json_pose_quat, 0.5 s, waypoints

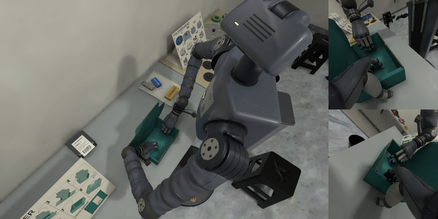R 235 -102 25, 8 -3 -100, 33 94 0, 58, tips 15 11 124, 21 83 126, 4 83 126, -13 84 122, -28 86 109. L 301 95 19, -26 9 -96, 37 93 -1, 77, tips 15 -3 124, 21 -89 125, 3 -103 124, -12 -92 120, -28 -90 109. Base. Camera 219 408 1077, 7 -52 -85, -97 -23 6
{"right": {"position": [0.235, -0.102, 0.025], "rotation": [0.041, 0.169, 0.985, -0.006], "gripper": 0.058, "thumb": [0.015, 0.011, 0.124], "index": [0.021, 0.083, 0.126], "middle": [0.004, 0.083, 0.126], "ring": [-0.013, 0.084, 0.122], "little": [-0.028, 0.086, 0.109]}, "left": {"position": [0.301, 0.095, 0.019], "rotation": [0.135, -0.185, -0.973, -0.019], "gripper": 0.077, "thumb": [0.015, -0.003, 0.124], "index": [0.021, -0.089, 0.125], "middle": [0.003, -0.103, 0.124], "ring": [-0.012, -0.092, 0.120], "little": [-0.028, -0.090, 0.109]}, "base": [0.000, 0.000, 0.000]}

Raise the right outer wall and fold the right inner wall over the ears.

{"right": {"position": [0.236, -0.103, 0.024], "rotation": [0.040, 0.169, 0.985, -0.007], "gripper": 0.011, "thumb": [0.020, 0.050, 0.120], "index": [0.022, 0.074, 0.126], "middle": [0.003, 0.073, 0.127], "ring": [-0.015, 0.060, 0.118], "little": [-0.027, 0.086, 0.109]}, "left": {"position": [0.295, 0.104, 0.006], "rotation": [0.147, -0.187, -0.970, -0.050], "gripper": 0.074, "thumb": [0.015, -0.004, 0.124], "middle": [0.004, -0.097, 0.125], "ring": [-0.013, -0.088, 0.121]}}
